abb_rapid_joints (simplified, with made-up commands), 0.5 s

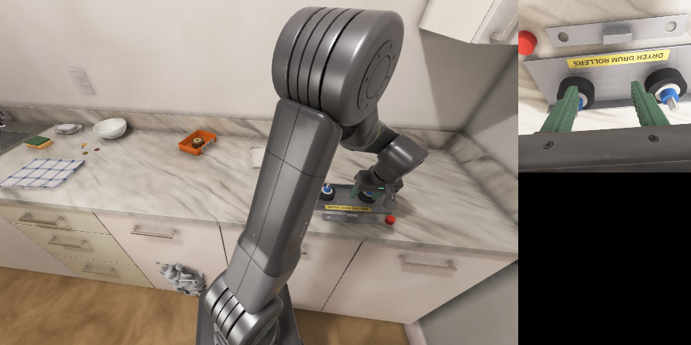R joints 55 27 91 18 49 -52, 331 -410 97, 33 -7 -94, 22 98 0, 58. Torso joints 466. Base. Camera -86 -13 600, 75 -10 -66, -13 -99 0
MoveAbsJ [55.2,26.8,91.0,17.5,48.8,-52.5], v10, fine, tool0;
g_MoveTo 58.3;
Set_torso [465.7];
Set_base [0.0,0.0,0.0];

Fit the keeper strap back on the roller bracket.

MoveAbsJ [54.9,27.6,98.4,18.5,41.6,-54.8], v150, fine, tool0;
Set_base [-0.1,-0.2,0.0];
